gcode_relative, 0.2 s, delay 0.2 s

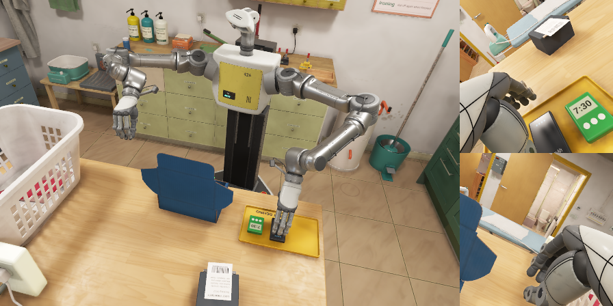R 673 -239 258, 35 23 -91, 92 10 38, 14, tips 16 36 134, 25 65 135, 6 66 136, -11 66 131. L 668 367 74, 1 -5 -100, -99 -15 0, 104, tips 8 13 131, 25 -116 133, 7 -116 133, -11 -117 130. Base. Camera 1405 398 927, -74 -24 -63, -36 93 7

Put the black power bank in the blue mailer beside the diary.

T1 G91 G1 X0.0 Y-0.6 Z-0.1 A0.0 B0.0 C0.0 S13.7
T2 G91 G1 X0.0 Y-0.3 Z0.2
